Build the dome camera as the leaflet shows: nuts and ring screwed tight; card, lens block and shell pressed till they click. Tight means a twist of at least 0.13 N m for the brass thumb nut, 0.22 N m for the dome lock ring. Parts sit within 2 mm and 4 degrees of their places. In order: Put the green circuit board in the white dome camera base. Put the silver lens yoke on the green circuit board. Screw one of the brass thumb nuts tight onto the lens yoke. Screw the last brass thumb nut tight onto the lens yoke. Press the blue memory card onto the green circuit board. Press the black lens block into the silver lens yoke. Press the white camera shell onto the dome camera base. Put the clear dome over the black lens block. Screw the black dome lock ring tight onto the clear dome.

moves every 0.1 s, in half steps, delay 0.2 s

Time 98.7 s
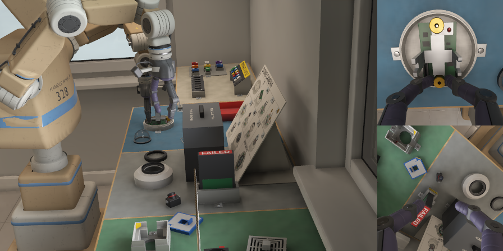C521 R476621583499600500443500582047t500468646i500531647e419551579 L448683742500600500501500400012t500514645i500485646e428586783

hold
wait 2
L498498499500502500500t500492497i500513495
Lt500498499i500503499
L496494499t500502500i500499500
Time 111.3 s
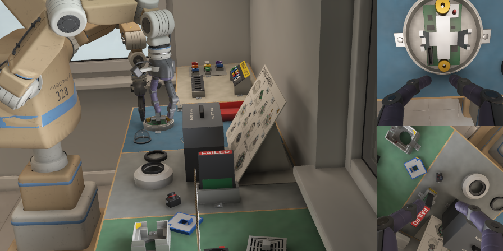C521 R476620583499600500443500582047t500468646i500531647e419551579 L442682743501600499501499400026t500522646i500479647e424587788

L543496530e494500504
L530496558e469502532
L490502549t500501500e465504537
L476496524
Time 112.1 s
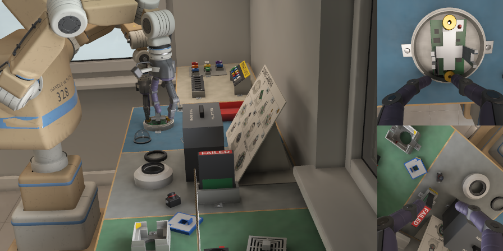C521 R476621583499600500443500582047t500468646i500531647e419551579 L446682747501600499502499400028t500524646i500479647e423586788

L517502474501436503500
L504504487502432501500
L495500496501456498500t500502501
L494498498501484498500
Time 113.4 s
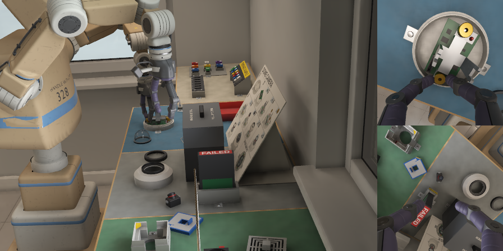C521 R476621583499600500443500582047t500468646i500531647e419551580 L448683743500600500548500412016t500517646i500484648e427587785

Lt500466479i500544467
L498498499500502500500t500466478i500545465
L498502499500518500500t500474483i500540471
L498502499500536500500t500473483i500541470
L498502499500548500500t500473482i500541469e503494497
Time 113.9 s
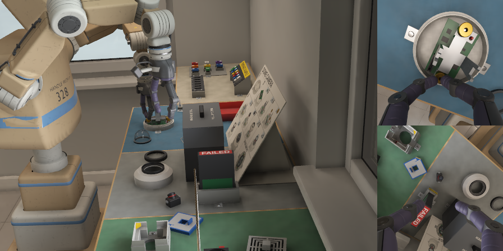C521 R476621583499600500443500582047t500468646i500531647e419551580 L448682743500600500546500411003t500509644i500489645e426587785

L500502500500548500500t500472481i500542467
L500502500500538500500
L498502499500524500500
L498502499500518500500
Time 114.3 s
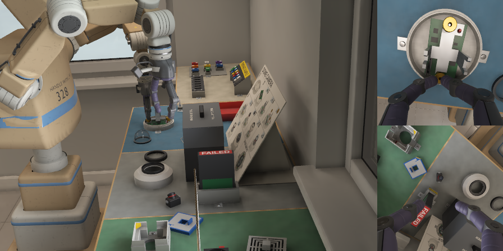C521 R476621583499600500443500582047t500468646i500531647e419551580 L448682743500600500518500402003t500509644i500489645e427586784

L498502499500518500500
L498502499500518500500
L498498499500498500500
hold
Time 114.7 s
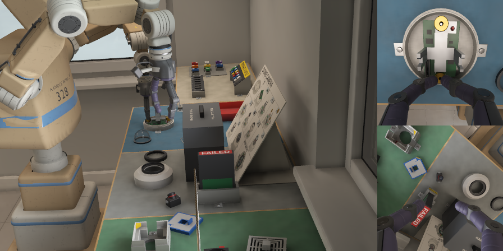C521 R476621583499600500443500582047t500468646i500531647e419551580 L448682743500600500505500400003t500509644i500489645e427586784

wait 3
L498496499
L498494499t500481488i500532479
L498482499t500500498i500508495
L498464499t500515502i500488501
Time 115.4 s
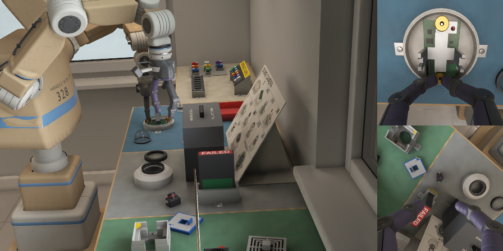C521 R476621583499600500443500582047t500468646i500531647e419551580 L448682743499600500508500400003t500509644i500489645e427586784

L499432497t500517503i500484502
L498418499500494500500i500481504
L505432512500466500500t500506501i500491502
L513460525500432500500e483484507
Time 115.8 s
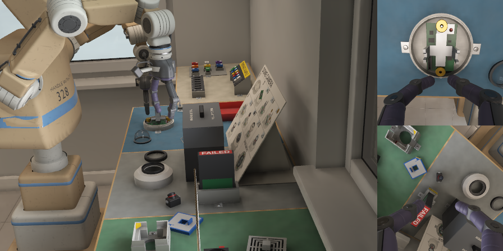C521 R476621583499600500443500582047t500468646i500531647e419551579 L448673743500600500508500400025t500522646i500480646e425583785

L521484534502406501500e491498508
L524494537502398501500e493504510
L523496539500394500500e493510510
L523494539500392500500e492510512
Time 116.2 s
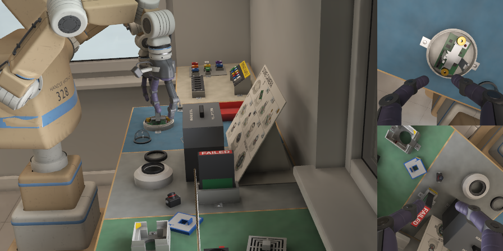C521 R476621583499600500443500582047t500468646i500531647e419551579 L451666748500600500555500417033t500525646i500475647e420579787

L521496538500392500500e495498503
L521496538502392501500e498494499
L523494539502392501500
L523494539502390501500
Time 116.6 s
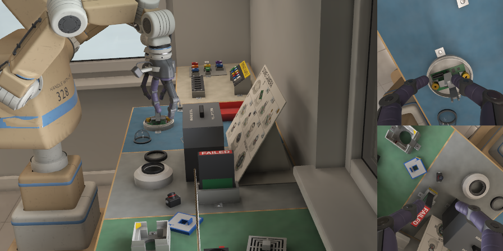C521 R476621583499600500443500582047t500468646i500531647e419551579 L456666756499600499598501479033t500525646i500475647e418580790

L521498538503394499500
L524500537503392499500e504508499
L522502536500392500500e505504497
L524502537500390500500
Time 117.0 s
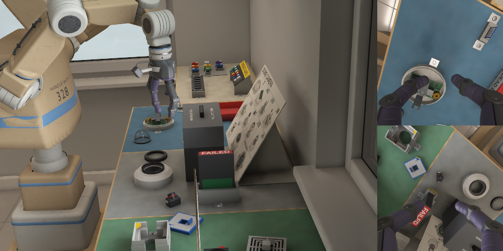C521 R476621583499600500443500582047t500468646i500531647e419551579 L461666765499600500584501554033t500525646i500475647e417581791

L521504538502390501500
L521504538502390501500e511504493
L522504536503394499500e511500491
L524504537503394499500e514504490
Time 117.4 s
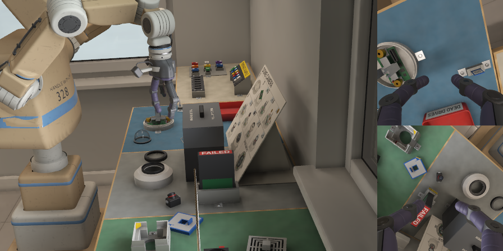C521 R476621583499600500443500582047t500468646i500531647e419551579 L467667773499600499521501598033t500525646i500475647e418583791

L522504536500392500500
L522504536500392500500
L521504538503392499500
L521504538503394499500
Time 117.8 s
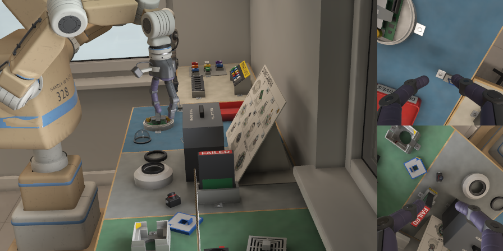C521 R476621583499600500443500582047t500468646i500531647e419551579 L472668781499600499447501585033t500525646i500475647e420584790

L522504536500390500500e526510479
L521508534500396500500e529508474
L514524523503430499500
L505540512503464499500
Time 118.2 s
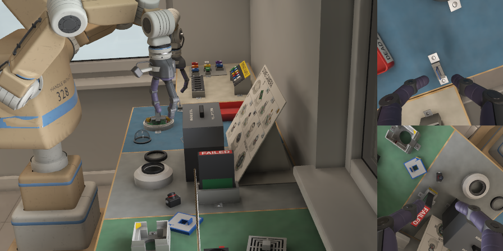C521 R476621583499600500443500582047t500468646i500531647e419551579 L477670789499600499403500523033t500525646i500475647e424588787

L501530504501486498500
L498510499
hold
hold
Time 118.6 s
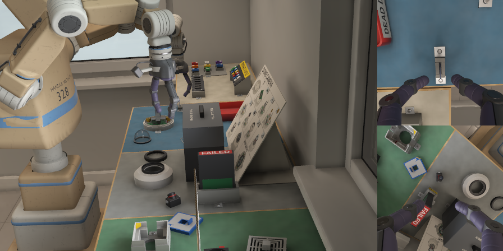C521 R476621583499600500443500582047t500468646i500531647e419551579 L479677792500600500400500498033t500525646i500475647e427591786

L497496497500500500500
hold
L497508497t500495500i500505500
L495528496
L495536496t500495500i500505500
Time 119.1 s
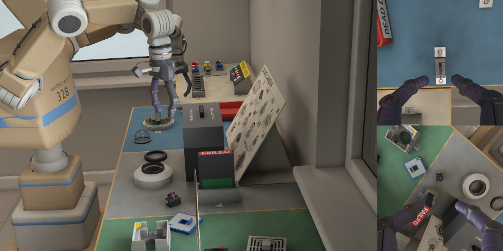C521 R476621583499600500443500582047t500468646i500531647e419551579 L479677792500600500400500498033t500525646i500475647e427592786

L497530497500502500500t500498500i500502500
L497516497t500491497i500514495
Lt500498500i500503500
L496498499t500489496i500516494
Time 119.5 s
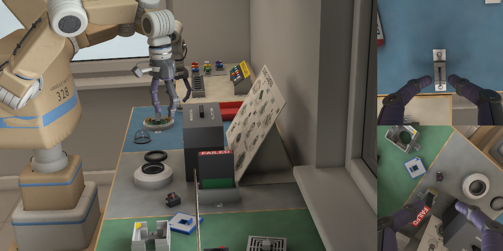C521 R476621583499600500443500582047t500468646i500531647e419551579 L478683791500600500400500498023t500520646i500480647e427595786

L498496499t500501501i500498501
Lt500503502i500496502
hold
Lt500503501
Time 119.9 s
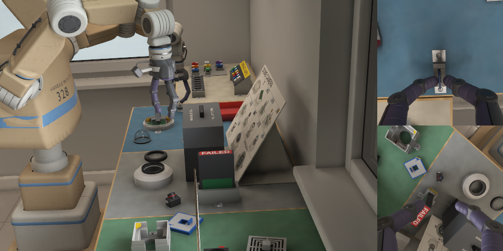C521 R476621583499600500443500582047t500468646i500531647e419551579 L478684791500600500400500499004t500512644i500491643e427596786

Lt500495500i500504501
Li500505500
Lt500495500i500506500
Lt500495500i500506500
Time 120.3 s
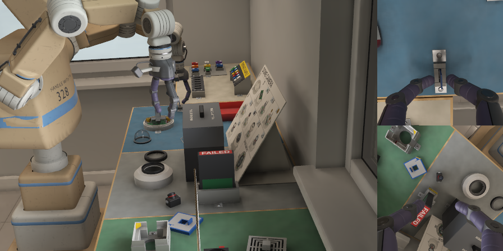C521 R476621583499600500443500582047t500468646i500531647e419551579 L478684791500600500400500499016t500517646i500484647e427596786

Lt500495500i500505500
Lt500495500i500506500
Lt500499499i500502499
Lt500489494i500518491
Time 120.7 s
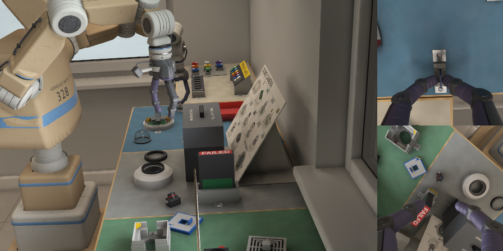C521 R476621583499600500443500582047t500468646i500531647e419551579 L478684791500600500400500499002t500509646i500491647e427596786

Lt500478486i500533478
Lt500471481i500541468
hold
Li500539470
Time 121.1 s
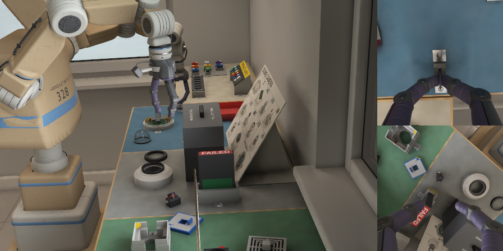C521 R476621583499600500443500582047t500468646i500531647e419551579 L478684792500600500400500499000t500507645i500494646e427596786

hold
L495496496t500473483
hold
hold
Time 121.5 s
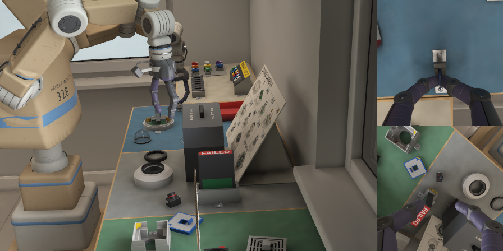C521 R476621583499600500443500582047t500468646i500531647e419551579 L478684791500600500400500499000t500506644i500494646e427596786

hold
L497482497
L495464496
L489430488500510500500
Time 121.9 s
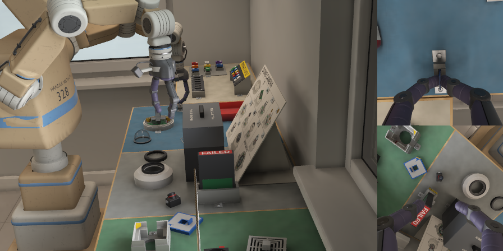C521 R476621583499600500443500582047t500468646i500531647e419551579 L478684791500600500400500499000t500506644i500494646e427596786

L481408473500526500500
L463416440500558500500e472440510
L441442410502590501500e464444514
L429462395502608501500e469460511
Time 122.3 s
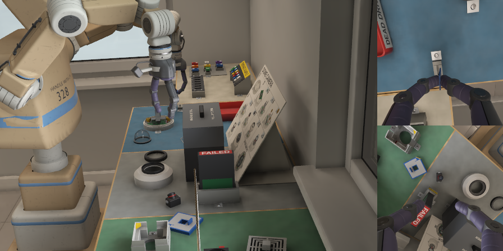C521 R476621583499600500443500582047t500468646i500531647e419551579 L476670788501600500401501512000t500506644i500494646e424589788

L426468390499612502500
L427478388499612502500
L428492391499610502500
L435522401499598504500
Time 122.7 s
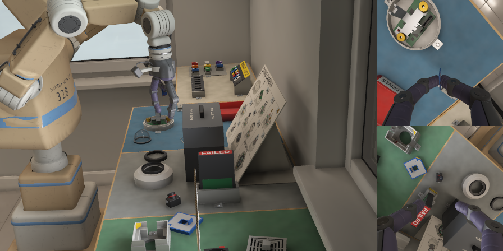C521 R476621583499600500443500582047t500468646i500531647e419551580 L462662767501600501436500577000t500506644i500494646e416580791

L445552417497582503500e533508477
L465568451497548503500
L484564478497520501500
L495540496
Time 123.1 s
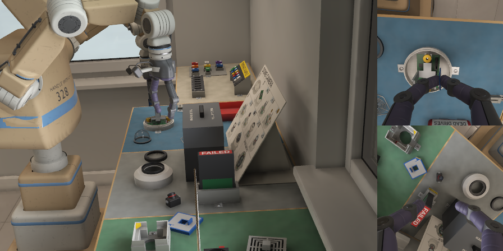C521 R476621583499600500443500582047t500468646i500531647e419551580 L450669748501600501495499600000t500506644i500494646e419579788

L498512499
hold
hold
hold
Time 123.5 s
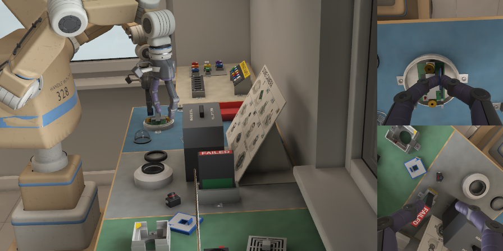C521 R476621583499600500443500582047t500468646i500531647e419551579 L450676747500600500499500600000t500506644i500494646e422583787

hold
L500498500
hold
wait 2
L500500500
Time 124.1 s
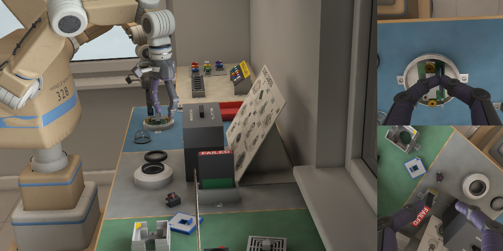C521 R476621583499600500443500582047t500468646i500531647e419551579 L450676747500600500498500600000t500506644i500494646e422584788

L503502503496502501500
L503506503493504502500
L501506503
L500506500
L498506499
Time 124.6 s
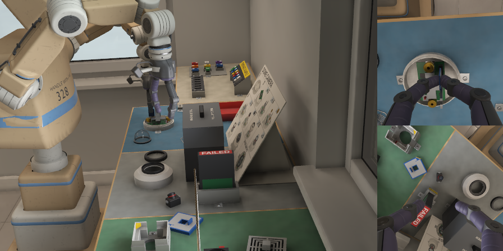C521 R476621583499600500443500582047t500468646i500531647e419551579 L451678748499600497500503600000t500506644i500494646e422585789

L496506499
L498506499
L498506499
L498506499
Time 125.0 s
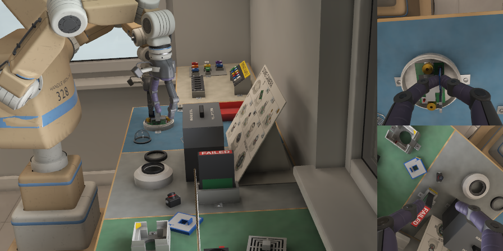C521 R476621583499600500443500582047t500468646i500531647e419551579 L451679748499600497500503600000t500506644i500494646e422586789

L496496499
hold
hold
Lt500474483i500540469
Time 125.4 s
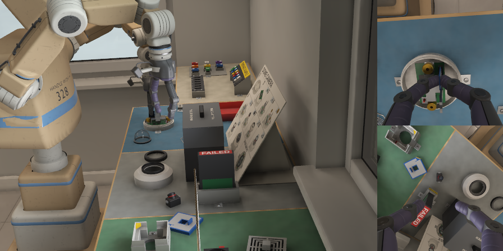C521 R476621583499600500443500582047t500468646i500531647e419551579 L451679748499600497500503600000t500506644i500494646e422586789

hold
hold
L498496499
L497494501499500497500
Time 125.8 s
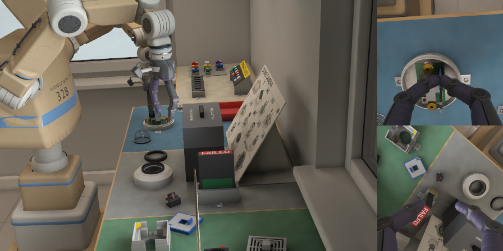C521 R476621583499600500443500582047t500468646i500531647e419551579 L451679748499600497500503600000t500506644i500494646e422586789

L497494501497500497500
L498498499
L498504499
L498506499
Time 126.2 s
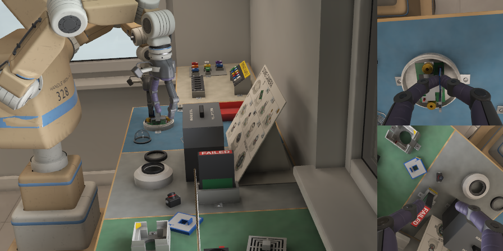C521 R476621583499600500443500582047t500468646i500531647e419551579 L451679748500600495500505600000t500506644i500494646e421586790

L498506499
L498508499
L496510501
L498496499
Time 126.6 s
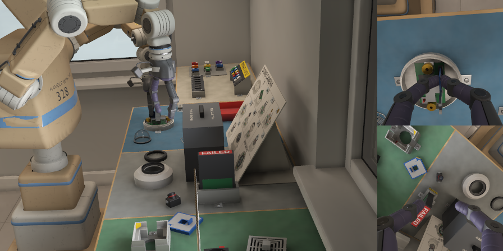C521 R476621583499600500443500582047t500468646i500531647e419551579 L451680748500600495500505600000t500506644i500494646e421587790

L498494499
hold
hold
hold
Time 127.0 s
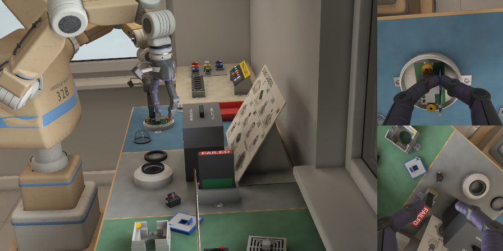C521 R476621583499600500443500582047t500468646i500531647e419551579 L451681748500600495500505600000t500506644i500494646e421587790

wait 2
L496498499
L496502501
L496506501
L498508499
L498510499
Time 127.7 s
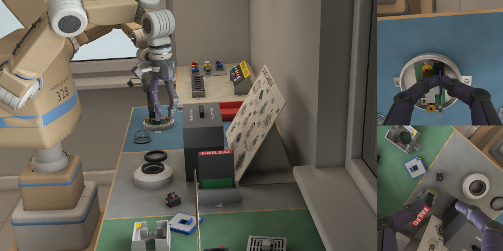C521 R476621583499600500443500582047t500468646i500531647e419551579 L451681748500600495500505600000t500506644i500494646e421587790

L498512499
L496514501
L498498499
L497496501
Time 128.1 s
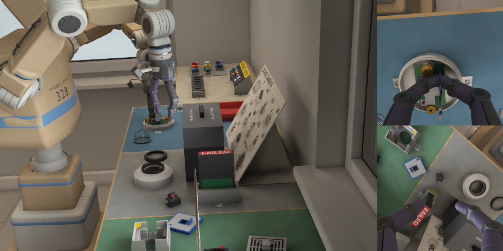C521 R476621583499600500443500582047t500468646i500531647e419551579 L451682748501600495500505600000t500506644i500494645e422588790

hold
hold
hold
hold
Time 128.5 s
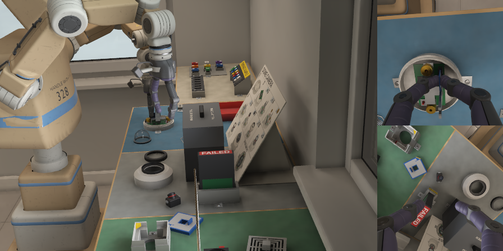C521 R476621583499600500443500582047t500468646i500531647e419551579 L451682748500600495500505600000t500506644i500494645e421588790

R498532499 Lt500479488i500532479
R500568500 L496494499t500493497i500512495
R503600499 L496486499t500501500i500499500
R504616501 L498474499t500503500i500497500
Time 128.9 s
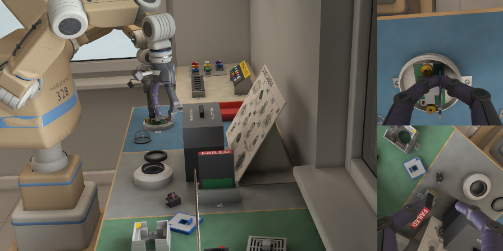C521 R476625583499600500443500582047t500468646i500531647e420552578 L451682748500600495500505600000t500506644i500494646e421588790

R502626501501502498500 L498446499t500504499i500496499
R498628499e537584457 L498426499t500510500i500491499
R498624499e534588465 L499438497504508501500t500508501i500492500
R498622499e531590474 L499464497506516502500
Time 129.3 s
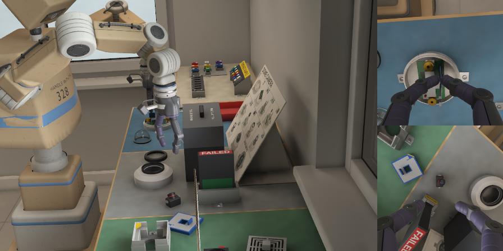C521 R477650584499600499444500583047t500468646i500531647e425563568 L451674748501600495500505600003t500510644i500491646e420586790

R498602499e524576485 L499480497508516501500i500497501
R496570499501500498500 L498486499506512500500
R496538499 L496490499504508499500
hold
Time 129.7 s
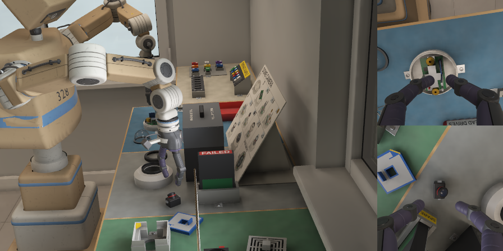C521 R477673583499600500444500583047t500468646i500531647e431580563 L451667748500600499509501600017t500517646i500483646e420580789

hold
hold
hold
R497518497500498500500
R496538494500496500500
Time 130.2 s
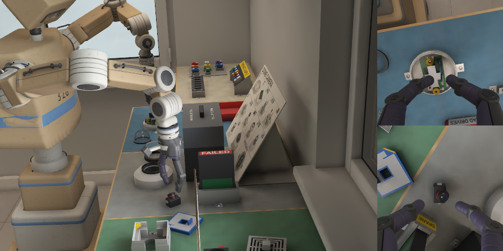C521 R477676583500600500444500583047t500468646i500531647e432584562 L451667748500600500512500599017t500517646i500483647e420579788

R496550494e509544497
R497546497
R496536499
R498524499
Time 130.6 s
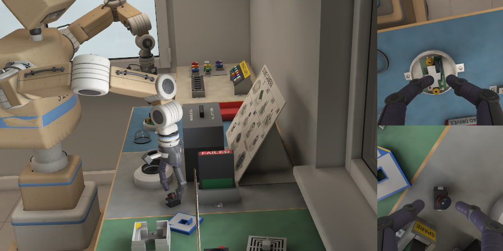C521 R477683583500600500443500582047t500468646i500531647e433588561 L451667748500600500512500599017t500517646i500483647e420579788

R496510501
R498502499
hold
hold
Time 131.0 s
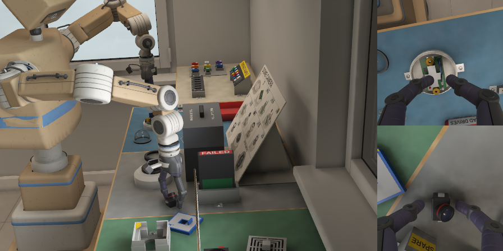C521 R477689583499600500443500582047t500468646i500531647e434593561 L451667748500600500512500599017t500517646i500483647e420580788

Rt500505500i500494500
hold
Rt500505500
Rt500505500i500494500
Rt500505500i500494500
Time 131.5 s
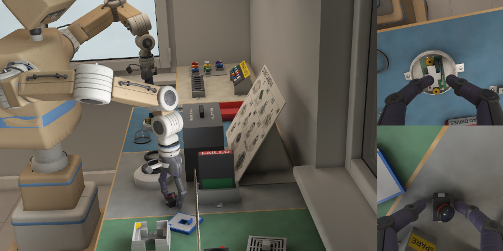C521 R477689583500600500443500582040t500471646i500528647e434593561 L451667748500600500512500599017t500517646i500483647e420580788

Rt500505500i500494500
Rt500505500i500494500
Rt500505500i500494500
Rt500505500i500494500
